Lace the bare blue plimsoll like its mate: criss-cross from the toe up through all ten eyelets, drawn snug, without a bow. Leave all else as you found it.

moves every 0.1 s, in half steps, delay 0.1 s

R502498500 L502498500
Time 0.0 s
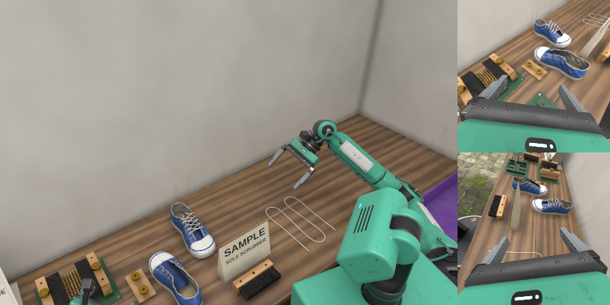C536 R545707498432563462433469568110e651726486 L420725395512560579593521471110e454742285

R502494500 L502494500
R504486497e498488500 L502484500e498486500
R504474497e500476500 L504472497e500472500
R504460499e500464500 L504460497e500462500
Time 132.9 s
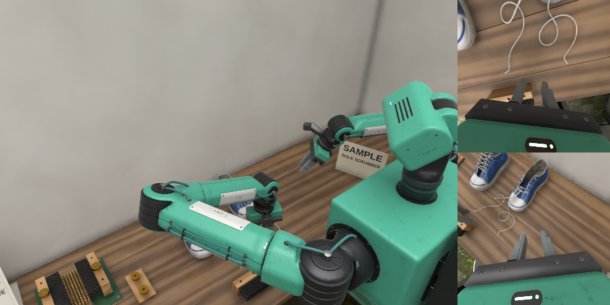C536 R566717520447585506511500599030e688670529 L529744461502600492599499516033e461655410

L481500486500536502505
L481500486498536500500e496488491
Re498494502 L481500486498536500503
L481502486500534500500
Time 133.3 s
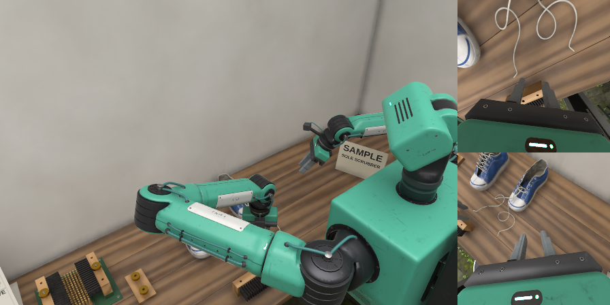C536 R566717520447585506511500599030e688670529 L524744458499600491599500488041e459653407

L478506482500534500503
L471516477500536500500
L462528475500532500500
L455552471500522500500
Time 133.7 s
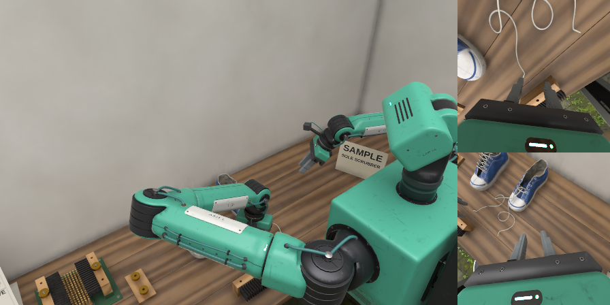C536 R566717520447585506511500599030e688669529 L519747454497600492593500462044e457652403

L453566469500512500500
L459560472
L471542479e494520481
L485522489e499508494
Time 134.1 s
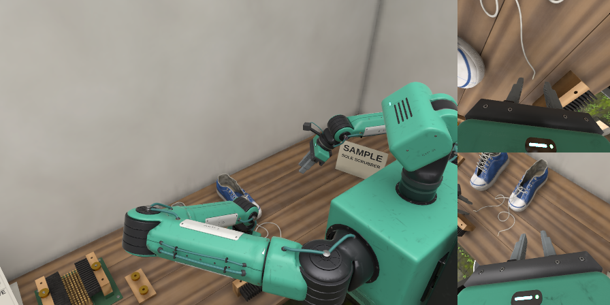C536 R566717520447585506511500599030e688669529 L509759449497600492589499455044e454659395

hold
hold
hold
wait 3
R502498498 L502498500
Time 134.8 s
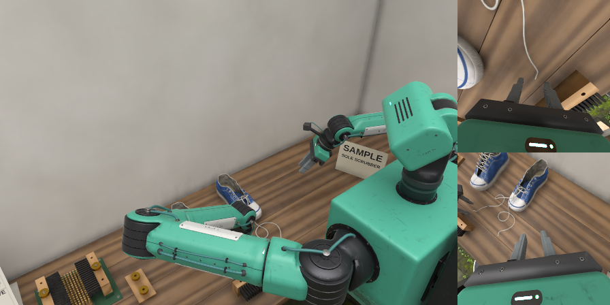C536 R566717520447585506511500599030e688669529 L508761448496600492589500455044e454659394

hold
R502500498
L502500498
R502498498
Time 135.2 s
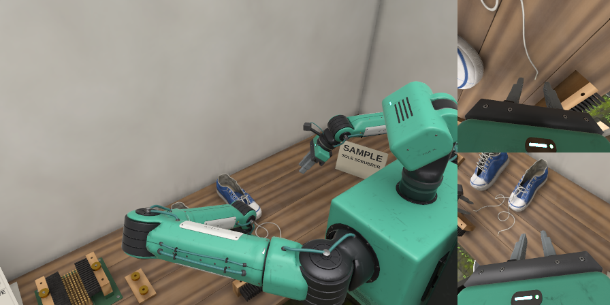C536 R567717520447585506511500599030e688669529 L508761448496600492589500455044e454659394

L502500498500500500482
L501506496
L503512493500500500478
L503516493
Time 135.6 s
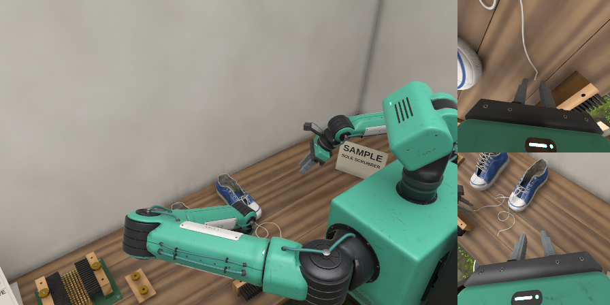C536 R567717520447585506511500599030e688669529 L508762448497600492589500455016e454660394

L501518494
L501516496
L502512498
L500508498
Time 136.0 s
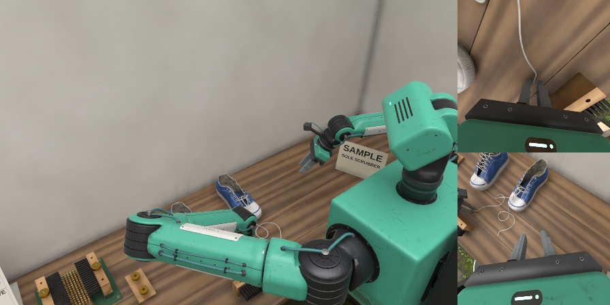C536 R567717520447585506511500599030e688669529 L509766447497600492589499455014e454663395

hold
L500506498500500500486
hold
hold
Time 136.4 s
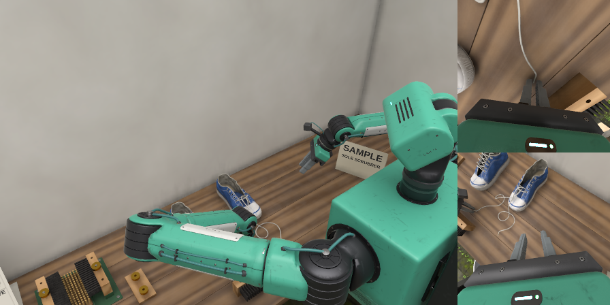C536 R567717520447585506511500599030e688669529 L509766447497600492589500455002e454663395

hold
hold
hold
L500482498
L502456502502500502500
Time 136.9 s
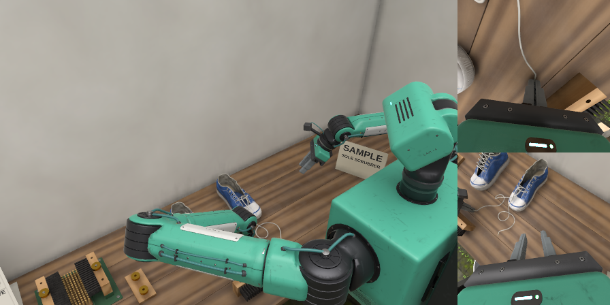C536 R567717520447585506511500599030e688669529 L509766447497600492589499455002e454663395

Re496500501 L512428510507504505500e500456502
L520410518509508506500e504444509
L526402527510510508500
L529402531512510510500
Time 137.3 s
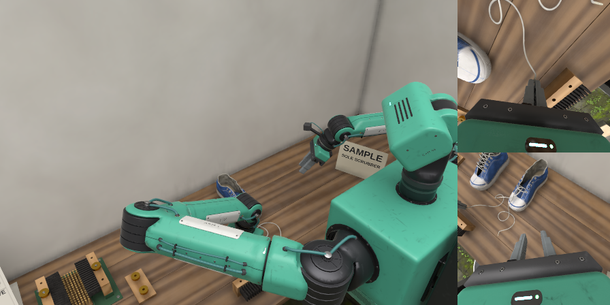C536 R567717520447585506511500599030e688669529 L512750450493600498587505452002e454654394

L529404531514510509500
L529404531514512509500e517442521
L531404530512512510500e517438521
R502496498 L531404532514510509500e521440520
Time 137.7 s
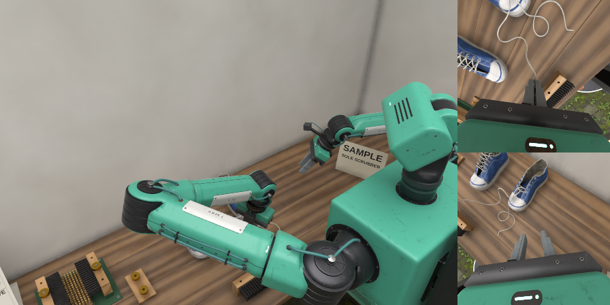C536 R567717520447585506511500599030e688669529 L518728458486599509582517446002e457642398

R505476497499494504500 L532406534514510509500e523444520
R509452494498486509500 L534406536514512509500e527444523
R512424491499480513500 L539410539514512509500e530446526
R516404490497474517500 L542412542514512509500e535448531
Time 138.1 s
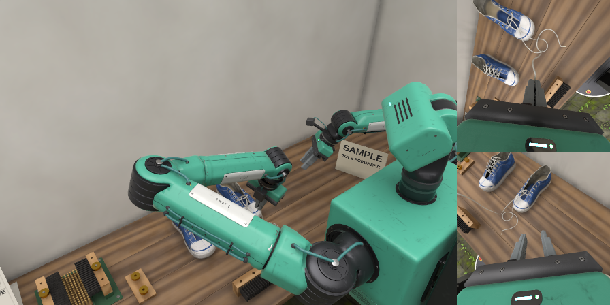C536 R568710519444583501504502600030e691667528 L525708466480596521576528441002e462629403

R518400490495470517500 L544416546515512511500e538450533
R516402488495470517503 L547420551517512511500e542454536
R509406484496472519500 L550424555516512509500e547458539
R504414481495472517500 L551428557514512509500e547460539
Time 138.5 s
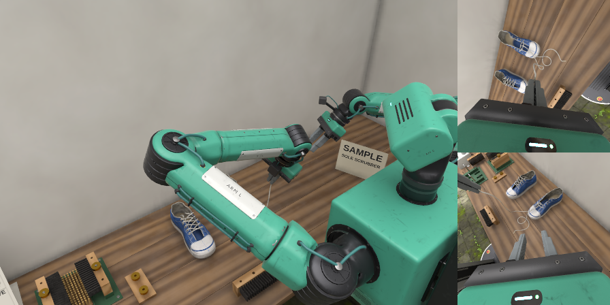C536 R571689517434574486482503598033e699662524 L535690477475591534568541439002e471617410

R499420476495470517500 L555432558517512511500e554462542
R492428473495472517507 L555436560517512511500e556466542
R485434468496472519500 L555438560516512509500e555470540
R481440465496470519504 L555440558514512509500
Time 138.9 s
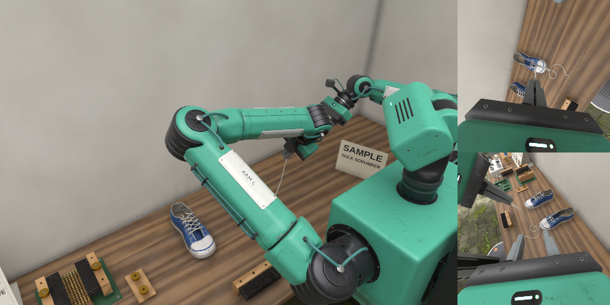C536 R571672513430564469461503592040e699660524 L548676491472584546558553438002e483608419

R483450467495474515500 L544450546512510508500
R486458472497480513500 L531466530509506504500
R490474482498488509500 L515482513
hold
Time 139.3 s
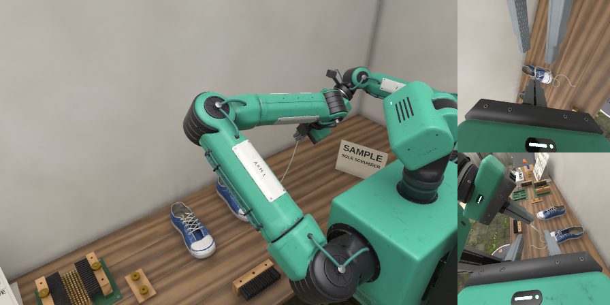C536 R568662507430555454446500584044e694661527 L557667500471579554552560439002e492603425

L499498496502500500500
L499498496
hold
hold
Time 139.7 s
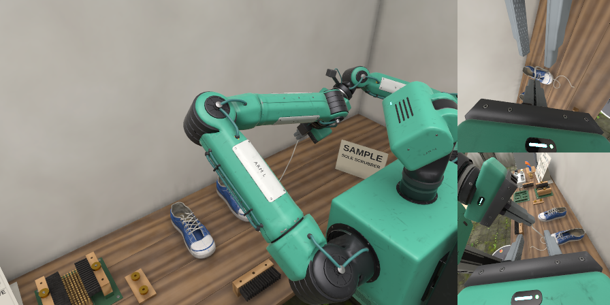C536 R567661507430554454445500583044e694661527 L557666500471579554552560440002e493603425

hold
hold
hold
R497498496 L497498496
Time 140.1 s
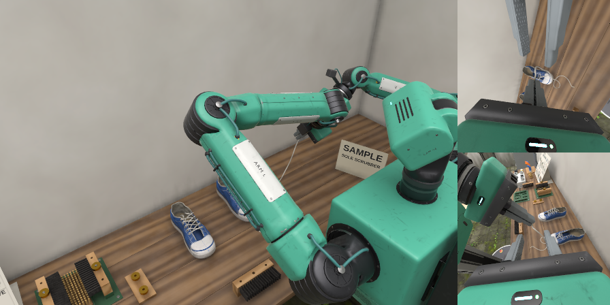C536 R567662507430554454445500583044e694661527 L557666500471579554552560440002e493603425

hold
hold
R499498496
hold
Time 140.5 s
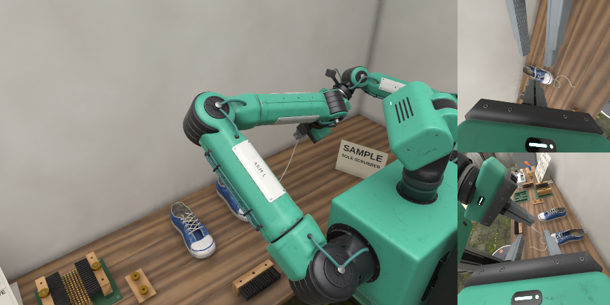C536 R567662507430554454445500584044e693661527 L556666500471579554552560440002e493603425

hold
R489506486500500500495
R477514478502500500490
R470516476
